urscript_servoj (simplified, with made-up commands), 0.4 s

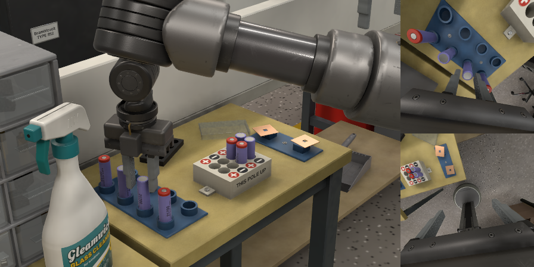R joints 156 9 -127 122 -34 44 -156, 376 -88 309, 0 0 -100, 0 -100 0, 110. L joints 113 46 -128 99 -67 12 80, 524 394 75, 0 0 -100, -87 -49 0, 32. Torso joints 849. Camera -281 972 681, 66 -59 -46, -67 -74 -2
right: servoj([2.7297, 0.1540, -2.2135, 2.1344, -0.5992, 0.7718, -2.7200])
right: rq_move(0)
left: servoj([1.9690, 0.8027, -2.2313, 1.7244, -1.1684, 0.2115, 1.3902])
left: rq_move(181)
set_torso([0.849])

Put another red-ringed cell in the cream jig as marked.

left: servoj([1.9742, 0.8030, -2.2298, 1.7244, -1.1736, 0.2160, 1.3893])
left: rq_move(216)
